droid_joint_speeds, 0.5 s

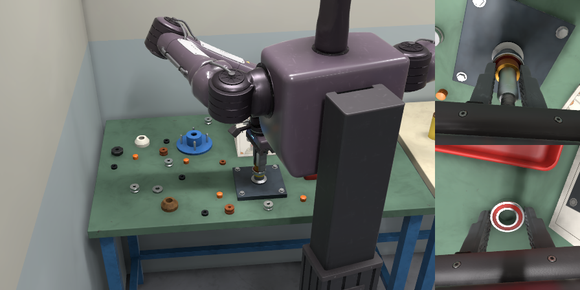R joints 89 76 -125 122 -58 -19 -142, 311 -316 18, 0 0 -100, 100 5 0, 41. L joints 99 19 -121 125 -62 -9 104, 299 60 76, 0 0 -100, 100 4 0, 28. Torso joints 800. Base. Camera -929 546 1047, 79 -23 -56, -29 -96 -2

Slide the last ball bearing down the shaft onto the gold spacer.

[0.00, 0.00, 0.00, 0.00, 0.00, 0.00, 0.00, 0.68, 0.00, 0.00, 0.00, 0.00, 0.00, 0.00, 0.00, 0.65, 0.000, 0.000, 0.000, 0.000]
